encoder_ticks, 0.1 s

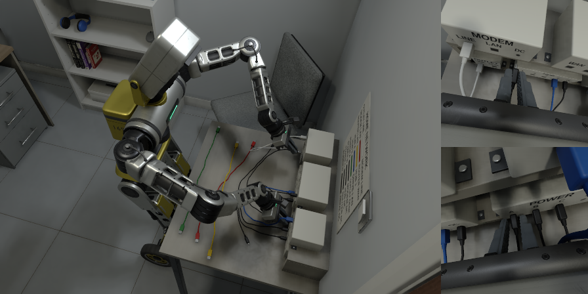R joints 85 19 -125 80 -141 45 -82, 595 -109 46, 64 0 -77, 0 -100 -1, 20. L joints 103 34 -126 101 -133 50 -89, 570 165 156, 65 0 -76, 0 -100 0, 11. Torso joints 419. Base. Camera 493 -755 1285, -16 59 -79, 96 28 1
3017,2266,627,2961,441,2565,1117,20,3215,2439,617,3203,534,2622,1040,11,419,0,0,2048

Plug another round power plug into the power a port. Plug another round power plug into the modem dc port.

3024,2277,628,2992,433,2581,1128,20,3213,2434,617,3190,540,2616,1032,0,419,0,0,2048
